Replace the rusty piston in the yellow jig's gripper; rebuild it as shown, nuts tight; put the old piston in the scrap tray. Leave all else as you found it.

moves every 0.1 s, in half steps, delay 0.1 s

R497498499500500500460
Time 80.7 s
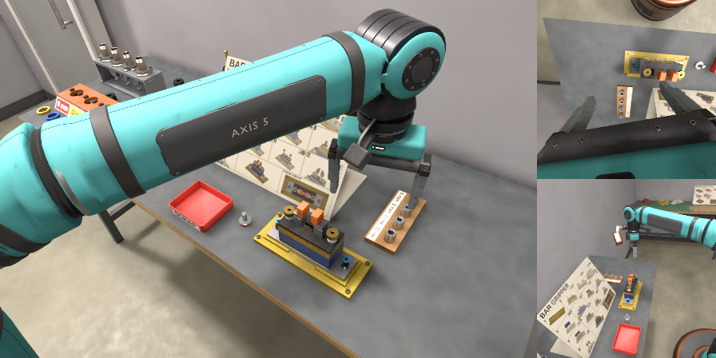C543 R532605349500600500407500536110

R490498503500516500460
R479498512500544500460
R464496521500576500466
R451496531500600500500
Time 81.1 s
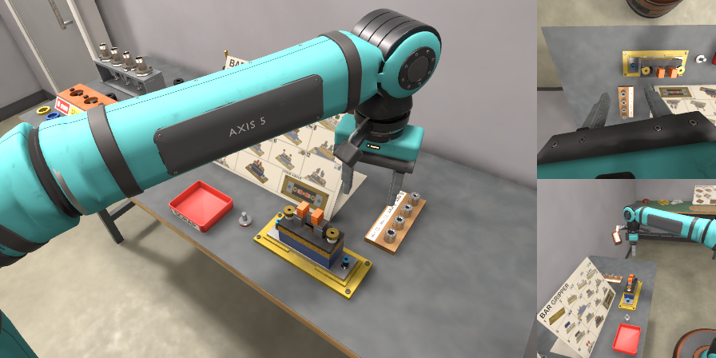C543 R530605350500600500413500549049

R444496535500616500500
R441496538500624500500
R441498538500626500500
R441502538500626500500
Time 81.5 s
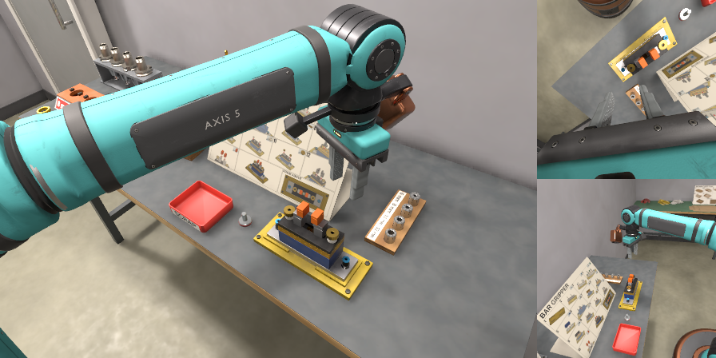C543 R521605356500600500462500592044

R441510538499626498500
R441522538499626498500
R448540533500610500500
R460556526502586499500
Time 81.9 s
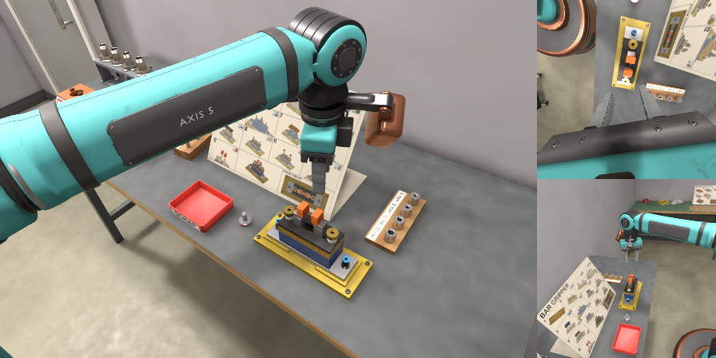C543 R512607363500600500534500594044

R474556515502556499500
R484546507500530500500
R492528502
R496512500500504500500
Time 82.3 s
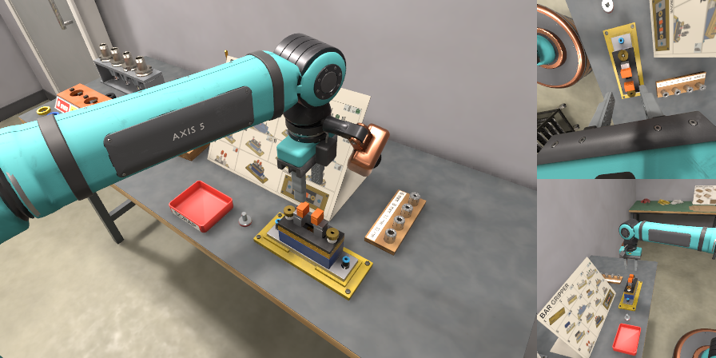C543 R508616366500600500562500578044

hold
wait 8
R496496498
hold
hold
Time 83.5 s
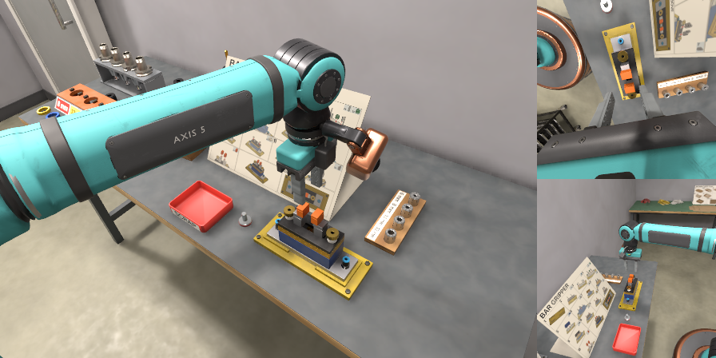C543 R508618366500600500563500578044

hold
R496498500500500500493
R493510504
R487526510
